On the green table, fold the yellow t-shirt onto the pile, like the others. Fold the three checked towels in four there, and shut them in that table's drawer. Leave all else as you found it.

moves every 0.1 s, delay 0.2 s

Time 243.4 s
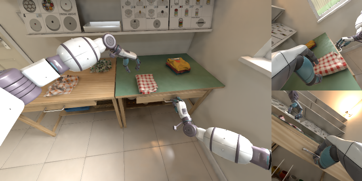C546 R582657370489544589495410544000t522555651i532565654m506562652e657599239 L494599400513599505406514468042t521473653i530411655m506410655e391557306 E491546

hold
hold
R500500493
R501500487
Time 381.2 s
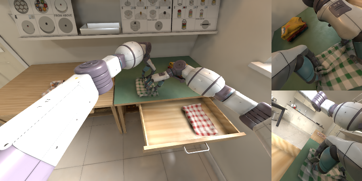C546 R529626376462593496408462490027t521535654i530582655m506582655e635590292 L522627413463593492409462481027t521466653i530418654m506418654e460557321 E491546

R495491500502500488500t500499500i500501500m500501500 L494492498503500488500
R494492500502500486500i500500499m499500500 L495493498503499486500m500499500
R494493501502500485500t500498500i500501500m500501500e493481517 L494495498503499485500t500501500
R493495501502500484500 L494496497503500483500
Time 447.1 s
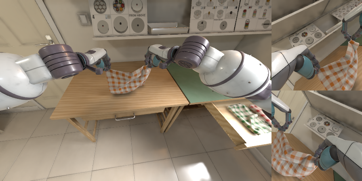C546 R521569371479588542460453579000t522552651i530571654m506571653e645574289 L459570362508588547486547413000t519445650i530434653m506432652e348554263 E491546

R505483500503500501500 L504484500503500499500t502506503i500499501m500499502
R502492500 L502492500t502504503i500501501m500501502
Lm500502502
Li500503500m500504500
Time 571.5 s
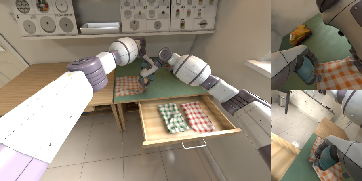C546 R520618380498600500401498489000t522549652i529569654m506570654e621586307 L521620418476597494405475479043t521473653i530410654m506410654e455554322 E491546

L502502497501503496500
L504504495502505493500
L503507495502505492500t501504500i500496500m500496500
L503508495502505492500t501507500i500493500m500493500
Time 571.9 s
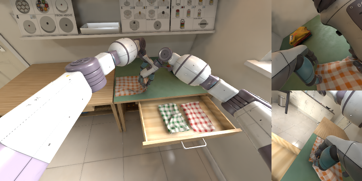C546 R519618380498600500401498489000t522549652i529569654m506570654e621586307 L522621417480598496404479482049t521476653i530407654m505407654e453555322 E491546

L502511496501503492500i500494500m500494500
L501512498501502493500t500504500
L499514499501502494500
L499514499500502496500
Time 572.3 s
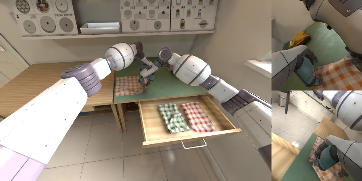C546 R520618380498600500401498489000t522549652i529569654m506569654e621586307 L524624416491600499401491487061t522482653i530401654m505401654e446561321 E491546

L500513500500501497500e500506499
L501511500
L500506500
hold
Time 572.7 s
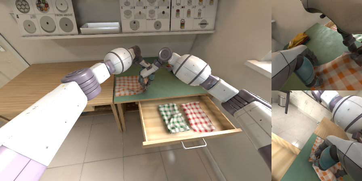C546 R520618380498600500401498489000t522549652i529569654m506570654e621586307 L524630416496600500401496489062t522483653i530401654m505401654e445565320 E491546

hold
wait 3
L500501500
L500502500
L500502500
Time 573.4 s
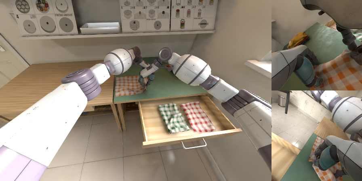C546 R520618380498600500401498489000t522549652i529569654m506570654e621586307 L524631415496600500401497489062t522483653i530401654m505401654e445566320 E491546

L500502500t500498500i500502500m500502500
L499502500t500496500m500501500
L498502500t500492499i500504500m500502500
L498502500t500487498i500508499m500503499
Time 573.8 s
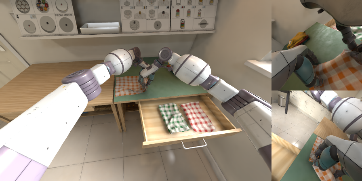C546 R520618380498600500401498489000t522549652i529569654m506570654e621586307 L524632415497600500401497489061t522482653i530401654m505401654e445566320 E491546

L497502500t500488498m500504499
L497502500t501486498i500511499m500506499
L497502500t501489498i500509499m500506499
L497502499t501491499i500509499m500506500
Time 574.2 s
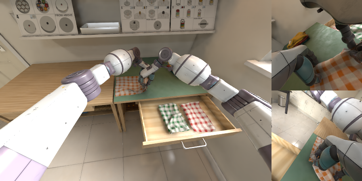C546 R519618380498600500401498489000t522549652i529569654m506570654e621586307 L523632416497600500401497489043t522470652i530407654m505405654e444567320 E491546

L497502499t500493499i500508499m500505500
L497502500t500494500i500507500m500505500
L497502500t500495500i500506500m500505500
L497502500t500495499i500506499m500505499
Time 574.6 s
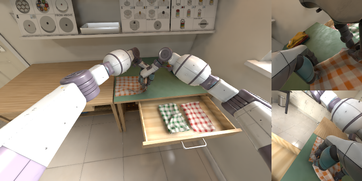C546 R520618380498600500401498489000t522549652i529569654m506570654e621586307 L522632415497600500401497489025t523460650i530416653m506412653e443567320 E491546

L497503500t500495499i500507499m500505500
L497503500t500495499i500507499m500505500
L497502500t500496499
L497502500t500495499i500506499m500504500
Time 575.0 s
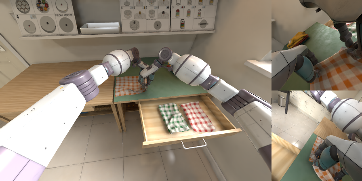C546 R519618380498600500401498489000t522549652i529569654m506570654e621586307 L521632415497600500401497489015t523455650i530421653m506418653e442567320 E491546

L498502500t500495499i500506499m500503499
L498503500
L498502500t500496499i500505499m500503499
L497502500
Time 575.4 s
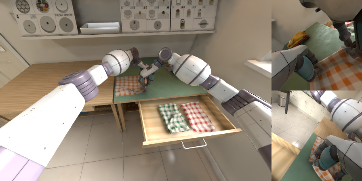C546 R520618380498600500401498489000t522549652i529569654m506570654e621586307 L520633415497600500401497489007t523450649i530425653m506422653e441567319 E491546

L497503500m500503500
L497503499t500496499i499505499
L497502499m501503500
L496503500
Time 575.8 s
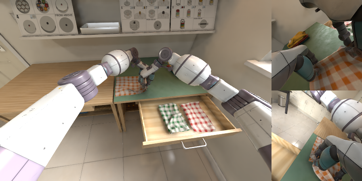C546 R519618380498600500401498489000t522549652i529569654m506570654e621586307 L519633415497600500401497489005t523450649i530426653m505423653e441568319 E491546

L496503500t500495499i500506498m500504499
L496503500
L496503500
hold
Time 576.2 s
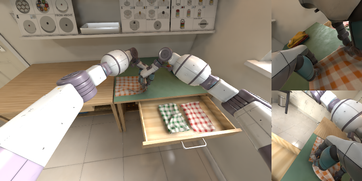C546 R519618380498600500401498489000t522549652i529569654m506570654e621586307 L519632415497600500401497489004t523450650i529427653m506424653e440568319 E491546

Lt500495498
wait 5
R500499500 L498499501
R500498500 L497495501
R499497500 L497492500499499501500
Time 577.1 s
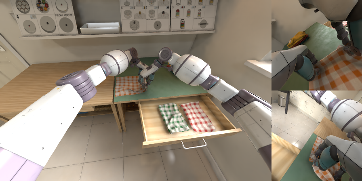C546 R519618380498600500401498489000t522549652i529569654m506570654e621586307 L518632415497600500401497489004t523449650i529427653m505424653e439568319 E491546

R499497500 L497491500
R499497500 L497490500500499500500i500505499
R499496500 L497490501
R498495499 L496490501500499499500
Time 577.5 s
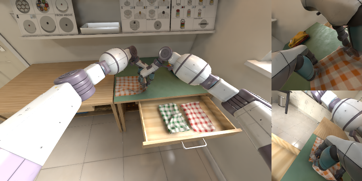C546 R519617380498600500401498489000t522549652i529569654m506570654e621585307 L517629415496600499401496488002t523449650i529428653m505425653e438566319 E491546

R497495499500500499500 L495489500t500494499i500505499m501503500
R495494500500500498500 L493489500500499499500
R493493500500500498500 L492489500500499498500i500506498
R492492500500500498500 L491490500500498497500t500492498i500507498m500503499
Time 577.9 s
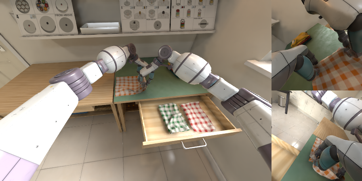C546 R518615379499600500401499489000t522549652i529569654m506570654e621585308 L515625415497600500401497487002t523449650i529428653m506426653e435565319 E491546

R491492499500500497500 L490490500500499497500m500503499
R490492499501500497500 L488490501500499497500i500508498
R489492499501500497500 L489490501501499497500t500492497m500504499e485497497
R489493499500500496500 L487492500501499497500i500509497e483498497
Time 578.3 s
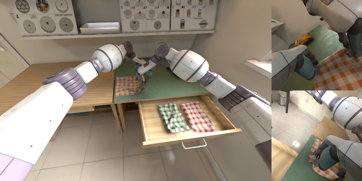C546 R515612379503600500401503489000t522549652i529569654m506570654e618583311 L511620415501600500401501485001t523449651i530428654m506428653e429565319 E491546

R487493499500500496500 L486492500500499496500t500491497
R485494499501500496500 L483493500500498495500
R484493499501500495500 L482493500501498495500
R482493499501500495500 L482494499501499495500i499509497
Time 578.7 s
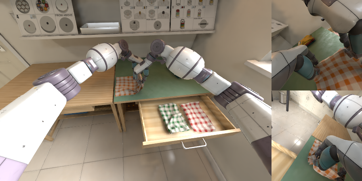C546 R510609379509600501401509489000t522549652i529569654m506569654e613581315 L505616415506600501402506483000t523449651i530428654m506429653e423564317 E491546

R482495499501500495500 L482494499501499494500m500503499
R482496499500500495500 L482496500501499495500
R482497498500500495500 L483498500501499495500
R483498498501500495500e485492510 L485499500500500495500i500510497e487504493
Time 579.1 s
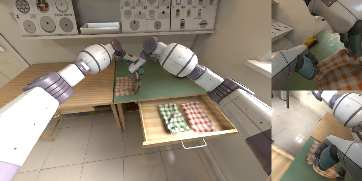C546 R503606379516599502402516489000t522549652i529569654m506569654e607578319 L498613415514599503403514481000t523449651i529428654m506429653e414567314 E491546

R484499498501500496500 L485500500500500495500t501490497
R485501499501500496500 L486500500501499496500
R485502499501500496500i500491497 L488502499501499496500m500503499
R485503499500500497500 L489502500501500496500
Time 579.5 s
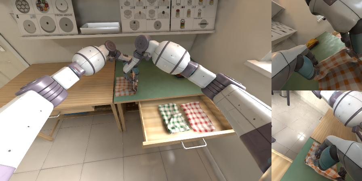C546 R496605378523597503403523489000t522549652i529569654m506569654e599576324 L491613415521598504404521480000t523449651i530428654m506429653e408569311 E491546

R486504498500500497500m500496499 L489502500501500497500i500511496
R487504498501500497500 L490503500500499497500t500489496m500504498
R487504498501500497500t501513496i500491497 L491504500500499497500
R489505499m500496498 L491504500501500497500
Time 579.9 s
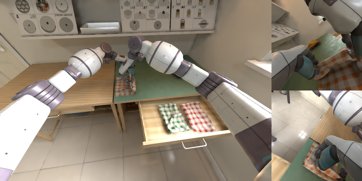C546 R490607377528596503405528489000t522549652i530569654m506569654e593575327 L487614415526596506406526480000t523449651i530428655m506429654e404572309 E491546

R489505499500500498500i500490497 L491504500501500497500
R489506499500500498500 L492505500500500497500
R489505499501500498500t500513495i499490496 L493505501500500498500
R490506499501500498500i499490496 L494505501501500498500
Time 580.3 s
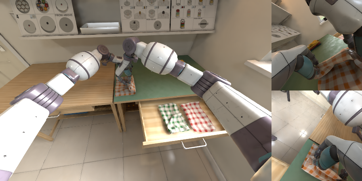C546 R485609377532595503406532489000t523550652i530568654m506568653e587575328 L483615415530595506407531480000t523449651i530428655m506430653e402576307 E491546

R491506499500500498500 L495504500501500498500
R491506499500500498500 L495505500500500498500
R491506499 L495505500500500498500
L497504500
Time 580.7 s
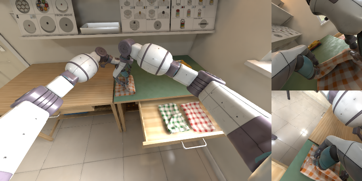C546 R481612377535594504407535490000t523550652i530568654m506568653e583575329 L481617415533594507408534480000t523449651i530428655m506430653e401578305 E491546

R499502500
hold
hold
hold
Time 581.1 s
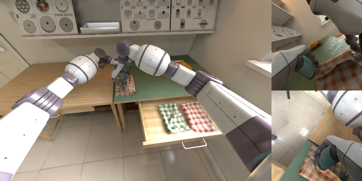C546 R479613376535593504407536490000t523550652i530568654m506568653e581576330 L479618415535594507409535480000t523449651i530428655m506430653e401579305 E491546

R497502500500500499500 L498502500501500499500
R494504499500500498500 L495504500501499498500
R491506499500500497500 L493506500501499498500e495502497
R491507499500500497500 L493505500501500498500
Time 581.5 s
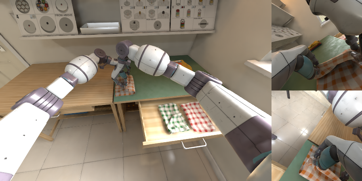C546 R478614376536593504407536490000t523550652i530568654m506568653e580576330 L479619415535593508409536480000t523449651i530428655m506430653e401580305 E491546

R491508499501500498500 L493506500501500497500
R491510498501500498500 L494508500500500497500
R490511498500500497500 L494508501500500498500
R490511499500500497500 L493507501501500498500
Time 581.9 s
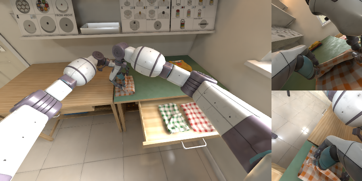C546 R475617376540592504409540490000t523550652i530568654m506568653e575576331 L476622415539592509410540480000t523449651i530428655m506430653e399582303 E491546

R491511499501500498500e491499502 L493508500501500497500
R492510498501499498500 L494508500
R493510499 L496507500500500498500
R494510499500500499500 L497506501
